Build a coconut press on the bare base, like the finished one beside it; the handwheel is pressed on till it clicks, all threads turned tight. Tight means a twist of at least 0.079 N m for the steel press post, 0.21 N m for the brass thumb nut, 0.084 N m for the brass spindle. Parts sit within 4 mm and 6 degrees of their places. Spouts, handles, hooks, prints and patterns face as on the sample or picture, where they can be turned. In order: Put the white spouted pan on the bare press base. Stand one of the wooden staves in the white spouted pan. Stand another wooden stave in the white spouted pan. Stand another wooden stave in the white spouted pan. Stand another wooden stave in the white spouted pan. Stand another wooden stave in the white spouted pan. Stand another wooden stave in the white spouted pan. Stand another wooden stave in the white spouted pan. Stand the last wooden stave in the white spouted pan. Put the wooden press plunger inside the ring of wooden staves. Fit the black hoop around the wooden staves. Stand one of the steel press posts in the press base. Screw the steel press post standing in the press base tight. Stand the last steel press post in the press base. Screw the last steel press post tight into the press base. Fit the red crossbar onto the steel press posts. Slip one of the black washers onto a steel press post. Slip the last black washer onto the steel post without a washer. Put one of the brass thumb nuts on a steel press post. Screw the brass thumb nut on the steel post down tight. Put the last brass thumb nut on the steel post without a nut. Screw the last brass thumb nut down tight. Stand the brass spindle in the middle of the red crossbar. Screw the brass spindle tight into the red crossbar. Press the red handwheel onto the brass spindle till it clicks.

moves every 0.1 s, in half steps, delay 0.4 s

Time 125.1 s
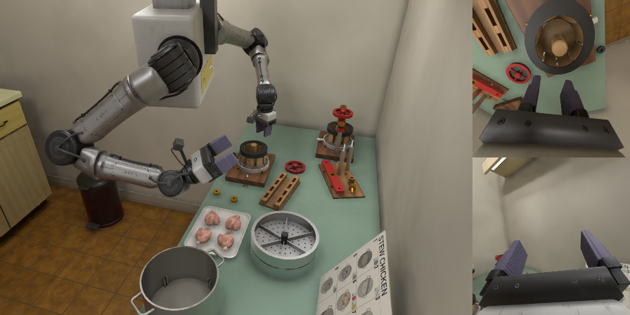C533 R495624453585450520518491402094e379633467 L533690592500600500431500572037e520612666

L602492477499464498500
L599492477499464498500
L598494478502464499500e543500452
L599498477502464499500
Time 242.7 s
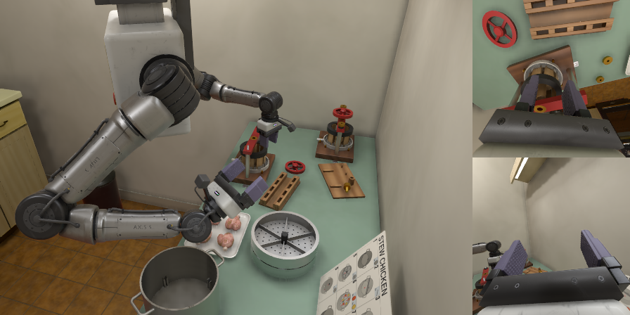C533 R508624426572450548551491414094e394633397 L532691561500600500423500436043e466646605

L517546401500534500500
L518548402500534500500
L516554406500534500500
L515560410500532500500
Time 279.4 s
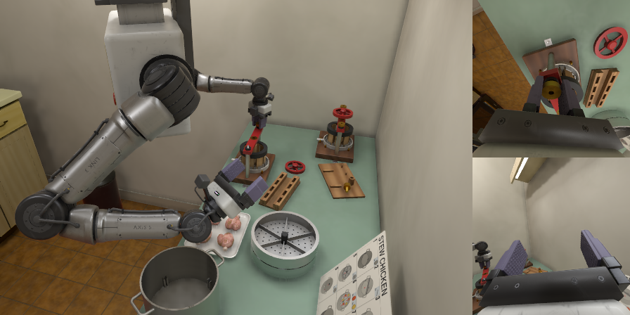C533 R508625426572450548551491415094e394633397 L523691609500600500556500417029e443638621

L500500500500602500500
L500500500500602500500
L500500500500602500500
L502500499500602500500
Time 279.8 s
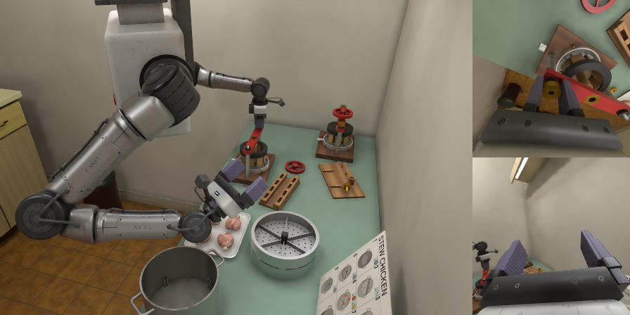C533 R508624426572450548551491415094e394633397 L523691609500600500482500402029e444633625

L502500499500602500500
L500500500500602500500
L500500500500602500500
L500500500500602500500
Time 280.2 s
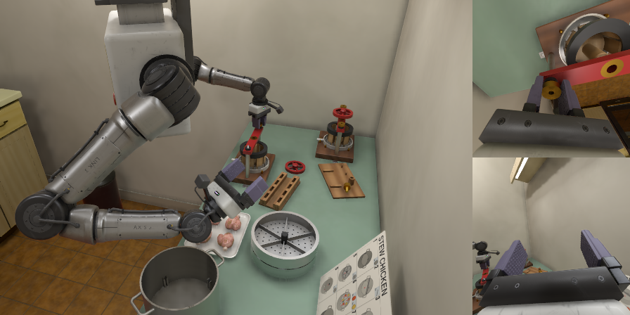C533 R508624426572450548551491415094e394633397 L523691610500600500419500442029e445628627

L500500500500602500500
L500500500500602500500
L500500500500602500500
L500500500500602500500
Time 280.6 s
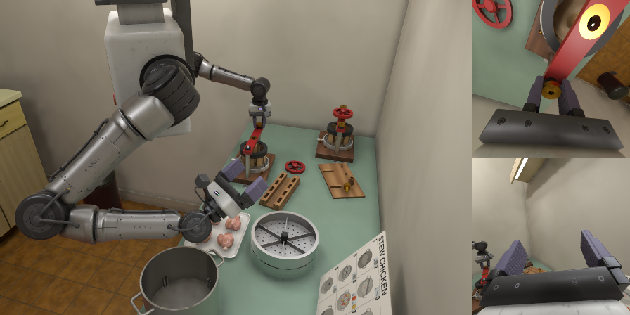C533 R508624426572450548551491415094e394633397 L523691610500600500401500516029e447625629

L500500500500602500500
L500500500500596500510
L500500500500564500500
L500500500500528500500
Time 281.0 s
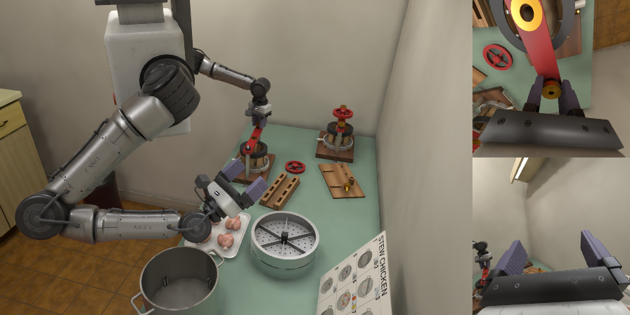C533 R508624426572450548551491415094e394633397 L524691609500600500440500580029e448622631

hold
hold
hold
hold
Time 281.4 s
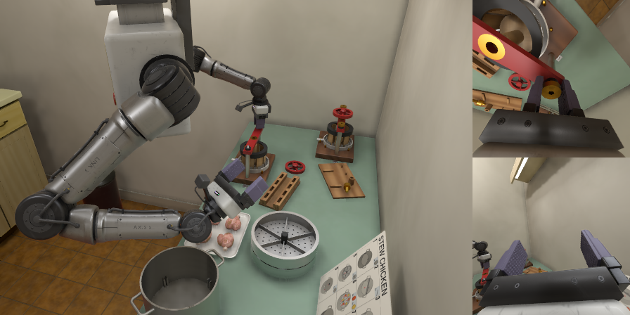C533 R508624426572450548551491415094e394633397 L524691609500600500485500599031e449620631

hold
L500500500500458500500
L500500500500414500500
L499500498500398500500
L499500498500398500500
L500500500500398500500
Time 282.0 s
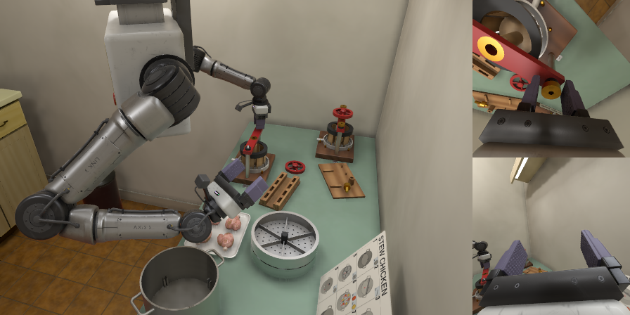C533 R508624426572450548551491415094e394633397 L524691610500600500481500598039e449620631

L500500500500398500500
L500500500500398500500
L500500500500398500500e498510494
L500502500500398500500
